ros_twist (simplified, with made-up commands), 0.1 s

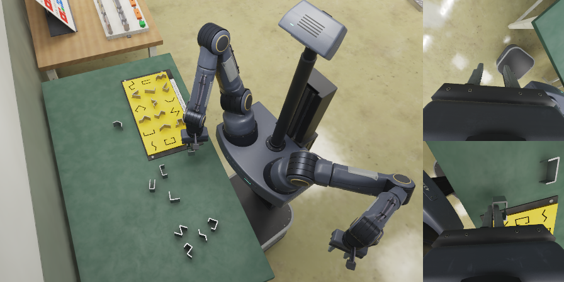R 279 -196 88, 0 0 -100, 89 -45 0, 2. L 152 500 197, 0 0 -100, 48 -88 0, 45. Base. Camera 789 483 1457, -36 -41 -84, -80 60 6

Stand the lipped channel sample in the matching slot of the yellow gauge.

right_twist: {linear: {x: 0.027, y: -0.061, z: -0.002}, angular: {x: 0.00, y: 0.01, z: -0.73}}
right_gripper: {position: 0.000}
left_twist: {linear: {x: 0.000, y: 0.000, z: 0.000}, angular: {x: 0.00, y: 0.00, z: 0.00}}
left_gripper: {position: 0.045}
cmd_vel: {linear: {x: 0.000, y: 0.000}, angular: {z: 0.00}}
